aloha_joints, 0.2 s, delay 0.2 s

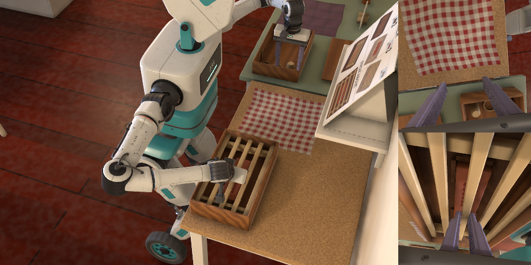R joints 15 92 -27 127 -58 58 -67, 317 -224 69, 1 65 -76, -100 0 0, 15. L joints 87 68 -65 121 -78 110 -35, 359 300 165, 0 0 -100, -100 1 0, 76. Torso joints 291. Base. Camera 650 -1262 1412, -28 63 -72, 93 37 -4
[1.523, 1.184, -1.127, 2.120, -1.366, 1.916, -0.608, 0.59, 0.269, 1.607, -0.470, 2.216, -1.014, 1.020, -1.172, 0.12, 0.291, 0.000, 0.000, 0.000]

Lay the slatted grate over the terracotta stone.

[1.522, 1.184, -1.127, 2.120, -1.366, 1.915, -0.608, 0.59, 0.241, 1.578, -0.497, 2.200, -1.058, 0.994, -1.191, 0.23, 0.291, 0.000, 0.000, 0.000]
